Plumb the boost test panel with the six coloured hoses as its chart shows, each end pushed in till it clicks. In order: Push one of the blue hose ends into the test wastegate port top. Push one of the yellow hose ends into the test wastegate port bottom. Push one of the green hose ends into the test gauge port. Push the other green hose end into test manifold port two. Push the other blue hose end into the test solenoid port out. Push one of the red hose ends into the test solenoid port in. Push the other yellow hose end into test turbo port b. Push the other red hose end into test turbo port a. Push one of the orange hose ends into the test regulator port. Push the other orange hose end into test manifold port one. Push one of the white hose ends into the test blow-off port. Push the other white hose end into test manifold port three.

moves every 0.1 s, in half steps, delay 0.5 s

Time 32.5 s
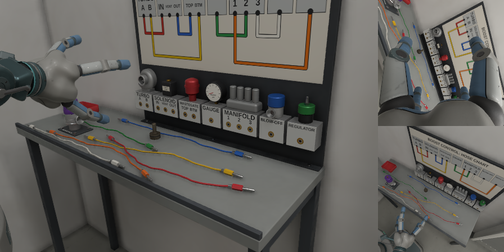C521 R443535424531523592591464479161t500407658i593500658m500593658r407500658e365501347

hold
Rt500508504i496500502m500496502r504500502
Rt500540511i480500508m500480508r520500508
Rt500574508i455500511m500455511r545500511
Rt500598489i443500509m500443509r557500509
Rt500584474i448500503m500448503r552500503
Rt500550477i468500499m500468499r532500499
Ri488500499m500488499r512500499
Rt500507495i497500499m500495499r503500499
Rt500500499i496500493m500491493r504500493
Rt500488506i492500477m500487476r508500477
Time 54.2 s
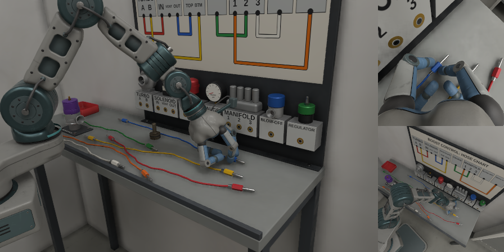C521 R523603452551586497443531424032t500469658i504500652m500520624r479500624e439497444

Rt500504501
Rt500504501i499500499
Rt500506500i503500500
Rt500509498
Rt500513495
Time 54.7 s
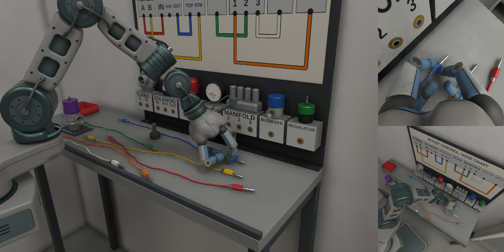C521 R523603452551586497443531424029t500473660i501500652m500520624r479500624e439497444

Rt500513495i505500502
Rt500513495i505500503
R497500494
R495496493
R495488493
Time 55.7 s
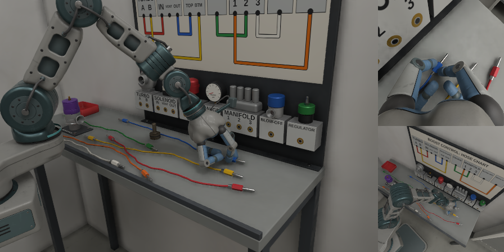C521 R522602451551586497443531424027t500475662i502500651m500520624r479500624e439496444

R479448508490464500500
R472446513490462502500
R465448519490462502500
R460454524490462502500
R454462527490462502500
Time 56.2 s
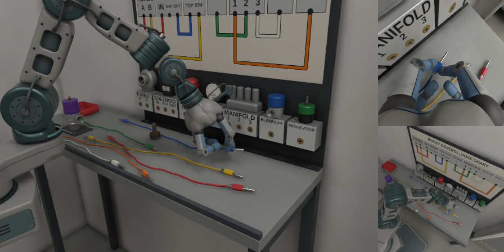C521 R520593452551586500450529418027t500475662i503500651m500520624r479500624e433492442

R450468529490462502500
R449474532490462502500
R447480534490462502500
R448486536490462502500
R448492538488462502500
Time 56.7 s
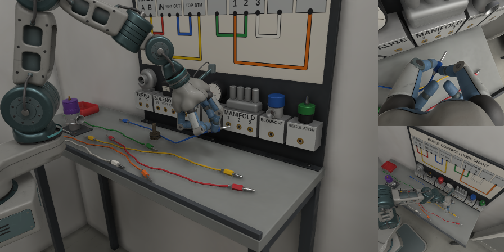C521 R511580456549587509482520404027t500475662i504500652m500520624r479500624e420487438

R448498540488462502500
R449502544490462502500
R453510545490462502500
R460514548490462500500
R468522550490462502500
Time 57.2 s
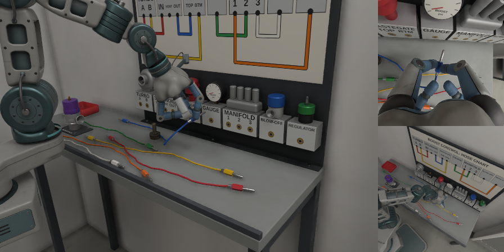C521 R497574465544588517517511402025t500477661i509500655m500520624r479500624e407485436

R480526548490464502500
R495528540490464502500
R504524532492466501500
R507516519496478501500
R508508511498492500500
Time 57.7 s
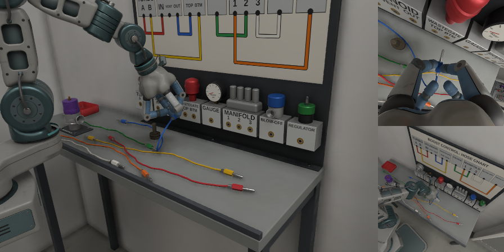C521 R484576478536590522550501413024t500477661i509500655m500520624r479500624e402484437

R505504505
hold
hold
hold
hold
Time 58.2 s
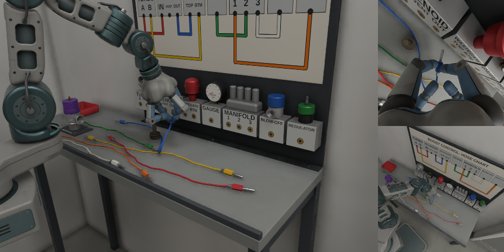C521 R483582486529593524571496430024t500477661i509500655m500520624r479500624e409485440

R500500500500504500500
R498498502498510500500
R499498504496520503500
R497498505496530503500
R497498505494534503500
R497496507494536503500
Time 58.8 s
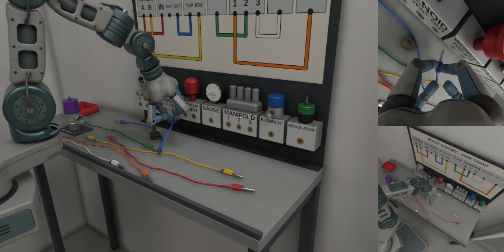C521 R484583487529593524571496430024t500477661i509500655m500520624r479500624e411485441

R499498506494534503500
R499498506494532503500
R499500504496524503500
R498500502498516500500
R500500500498508500500
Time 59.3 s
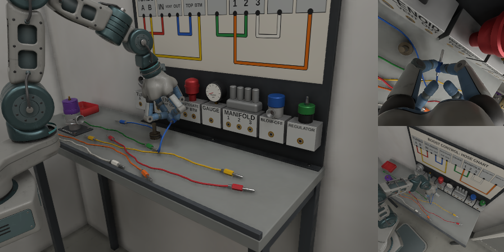C521 R483582487531594515556495417024t500477661i510500655m500520624r479500624e409486445

hold
hold
hold
R503498504503500495500
R505498507506500491500
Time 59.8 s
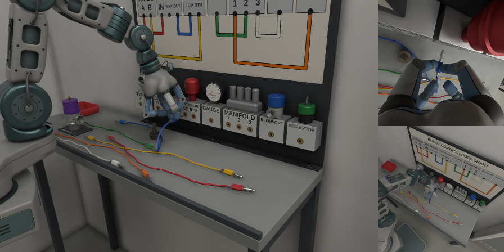C521 R483582488531595504533493406024t500477661i510500655m500520624r479500624e410487450

R506500509506498491500
R508500511505498493500
R510500510504500497500
R507500507
hold
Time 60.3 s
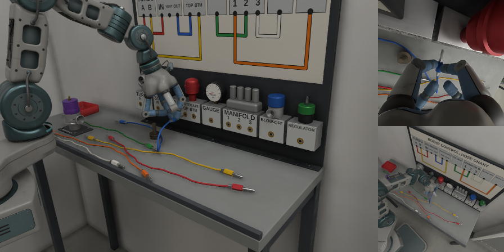C521 R483582488532595504532493406024t500477661i510500655m500520624r479500624e409487450

hold
hold
R503500504502500498500
R505500507504498497500
R508500509509496492500
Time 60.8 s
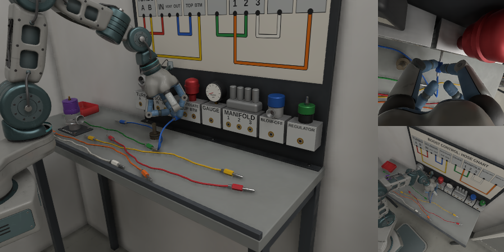C521 R485582491537593508532495405024t500477661i510500655m500520624r479500624e409487450

R510500508512496490500
R508500511514496487500
R510502510512496488500
R507500507509498492500
hold
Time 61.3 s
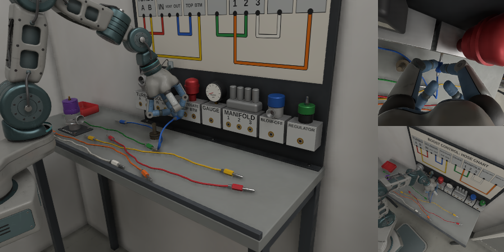C521 R486582492538592510533496406024t500478661i510500655m500520624r479500624e409487450

hold
R503498504
Rt500496499i497500500
hold
Rt500496499
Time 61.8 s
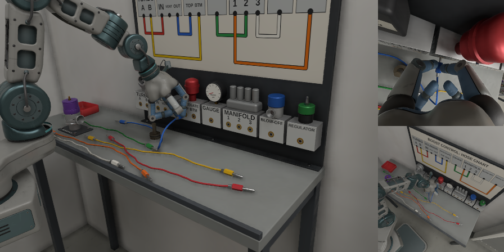C521 R488582493545587519535502407024t500478661i510500655m500520624r479500624e408486448

Rt500496499i498500500
Rt500496499
Rt500494500i498500500
Rt500492501
Rt500493501
Ri498500499
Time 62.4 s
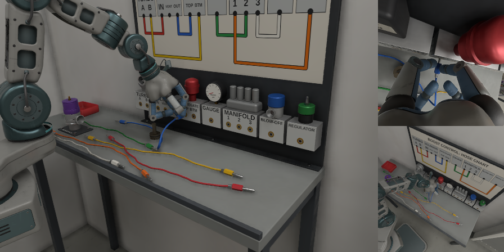C521 R488582494545587519535502407028t500474660i507500655m500520624r479500624e408486448

hold
Ri497500499
hold
hold
R500502498500492500500
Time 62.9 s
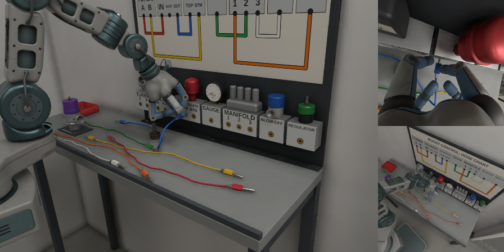C521 R488582494545587519535502406037t500464660i507500656m500520624r479500624e408486448

R499502494498484500500i497500499
R496504489498476498500
R494506487497468496500i497500499
R493506485497462496500
R493506485498462498500i496500499
R493506485496462499500
R493508485496464499500i495500499
